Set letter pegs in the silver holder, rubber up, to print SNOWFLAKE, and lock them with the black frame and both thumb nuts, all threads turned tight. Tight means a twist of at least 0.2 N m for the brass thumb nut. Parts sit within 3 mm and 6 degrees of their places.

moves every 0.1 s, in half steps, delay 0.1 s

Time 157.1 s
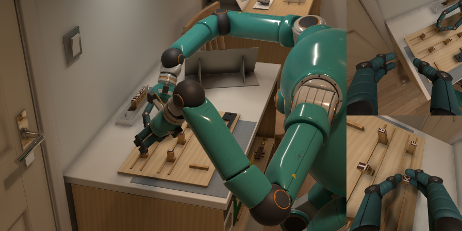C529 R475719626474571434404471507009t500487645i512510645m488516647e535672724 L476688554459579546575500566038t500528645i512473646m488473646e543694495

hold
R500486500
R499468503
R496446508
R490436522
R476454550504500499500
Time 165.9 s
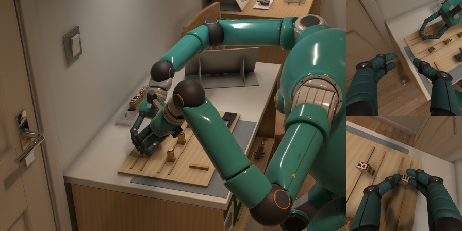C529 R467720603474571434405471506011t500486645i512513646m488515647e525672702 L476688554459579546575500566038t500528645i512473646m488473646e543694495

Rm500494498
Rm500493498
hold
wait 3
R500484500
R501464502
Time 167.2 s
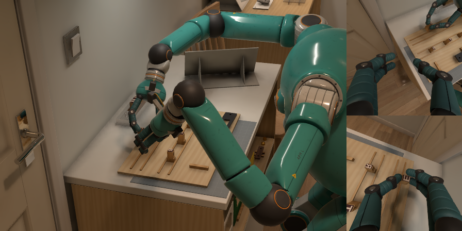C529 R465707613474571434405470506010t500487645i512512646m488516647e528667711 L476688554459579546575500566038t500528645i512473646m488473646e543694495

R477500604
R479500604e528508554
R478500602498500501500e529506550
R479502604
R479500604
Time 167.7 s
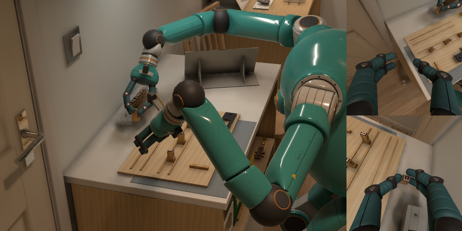C529 R459706642473570434405470507010t500487645i512512646m488516647e536670725 L476688554459579546575500566038t500528645i512473646m488473646e543694495

R479502604
R478504600
R481518584
R488534567e513514513
R496538539e507514508
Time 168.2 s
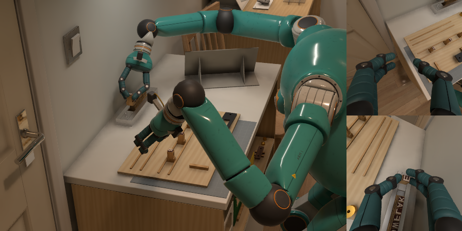C529 R454709667473570433405470507010t500487645i512512646m488516647e540674731 L476688554459579546575500566038t500528645i512473646m488473646e543694495

R501534515e506514504
R501520502
hold
hold
R499500498
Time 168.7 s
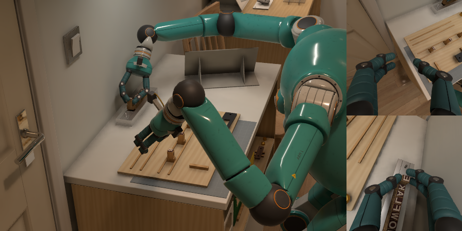C529 R454715671473570434405470507010t500487645i512512646m488516647e541676732 L476688554459579546575500566038t500528645i512473646m488473646e543694495

hold
hold
hold
R501502502499502503500
R503504503500504506500
R505506503501502508500
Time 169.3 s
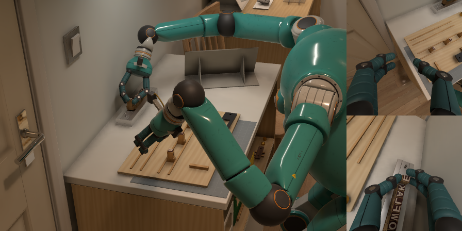C529 R454715671471569434406468508010t500487645i512512646m488516647e542676733 L476688554459579546575500566038t500528645i512473646m488473646e543694495

R504506501501502508500
R502508499
R500510500
R500512500
R500512500
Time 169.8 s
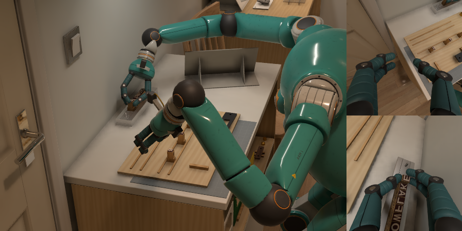C529 R455718671468568435407464509010t500487645i512512646m488516647e544678735 L476688554459579546575500566038t500528645i512473646m488473646e543694495

R500510500
R500510500
R500508500
R500504500
Rt500503499m500492497
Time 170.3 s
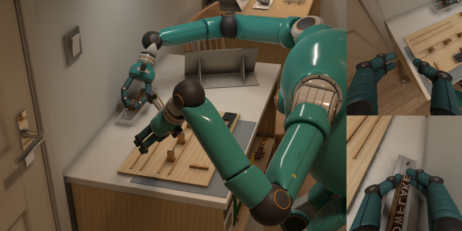C529 R454720671468568435407464509010t500487645i512512646m488516647e544679734 L476688554459579546575500566038t500528645i512473646m488473646e543694495

hold
hold
Rt500502499m500496499
Rt500501500m500501500
Rt500499500i500502500m500502500
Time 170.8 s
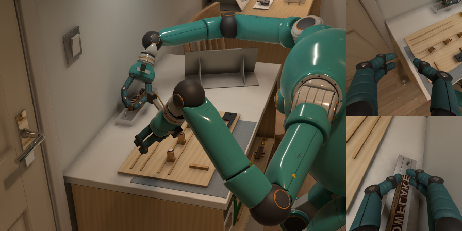C529 R455720671468568435407464509011t500486646i512512646m488516647e544679734 L476688554459579546575500566038t500528645i512473646m488473646e543694495

Rt500497500i500503500m500503500
Rt500496500i500505500m500504500
Rt500493500i500506501m500505500
Rt500495500i500505501m500502500
Ri500504501
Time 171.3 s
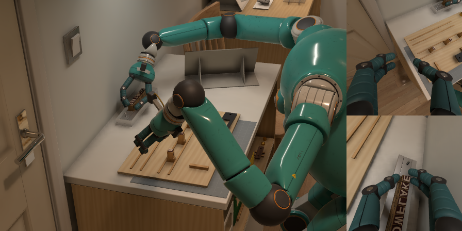C529 R455720671468568435407464509023t500480645i512518646m488521647e544679734 L476688554459579546575500566038t500528645i512473646m488473646e543694495

Rt500498500m500499499
hold
Rt500498500
hold
R500496500
R500488500
R502472499503496503500
R505458496509490508500t500501500
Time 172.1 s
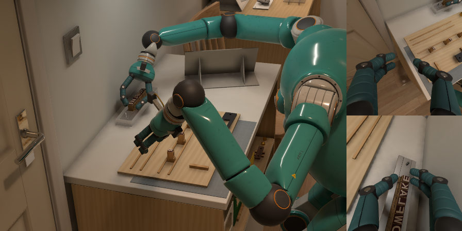C529 R455718671468568435407464508025t500478645i512520647m488520646e544677735 L476688554459579546575500566038t500528645i512473646m488473646e543694495

R518458490518476517500
R540468481530460526500e508464510
R556480471536450533500e511464513
R565490466538444532500
R567496468536444528500
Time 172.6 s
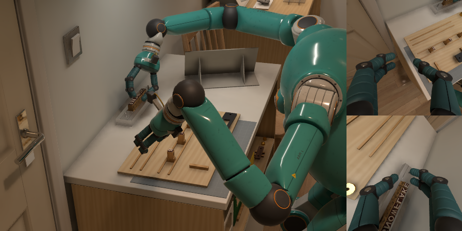C529 R464710666472577443421447469024t500479645i512520647m488520646e546669737 L476688554459579546575500566038t500528645i512473646m488473646e543694495

R565494468532446527500
R560496470528452522500
R551498475522462516500
R538498481513474508500
R527500487508486504500
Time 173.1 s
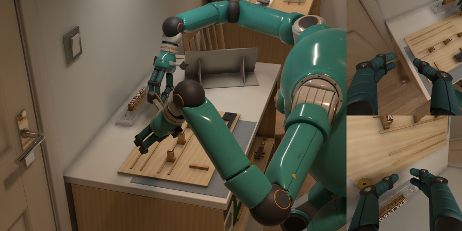C529 R481709659477585454456448427024t500479645i512520647m488520646e547665738 L476688554459579546575500566038t500528645i512473646m488473646e543694495

R516500491503494501500e499488498
Re500494500
hold
hold
hold
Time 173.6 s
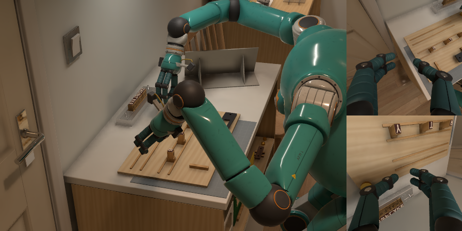C529 R483709657478586454460449424024t500479645i512520647m488520646e547664738 L476688554459579546575500566038t500528645i512473646m488473646e543694495

hold
R500500500t500499500i500501500
Rt500492503i500508502m500508502
Rt500479505i500525504m500524504
Rt500459503i500540503m500542503
Rt500456497i500540498m500543498
Ri500529495m500531495
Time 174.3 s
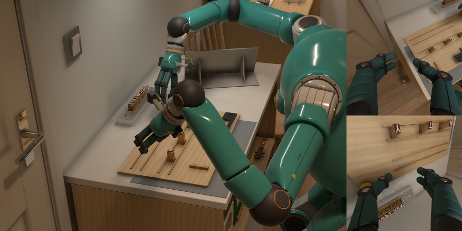C529 R483709657478586454460449424086t500448651i512551652m488552651e547664738 L476688554459579546575500566038t500528645i512473646m488473646e543694495

Rt500484496i500517496m500515496
hold
hold
R506500498503494503500t500504500i500496500m500496500
R511500494508486506500t500512500i500488500m500489500
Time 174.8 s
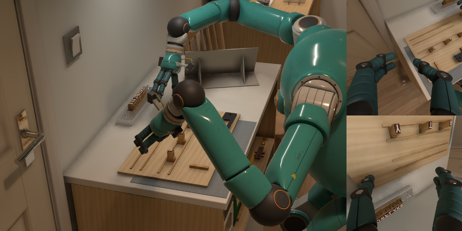C529 R483709657478586454460449424126t500425646i512574647m488573647e547664738 L476688554459579546575500566038t500528645i512473646m488473646e543694495

R518500490513476508500t500511500m500489500
R525500486518466511500t500510499i500490499m500490499
R532500483519460513500t500507499i500490499m500490499
R538500481518458511500t500506500i500489500m500489500
R543500478520458510500t500505500i500488500m500488500e489482487
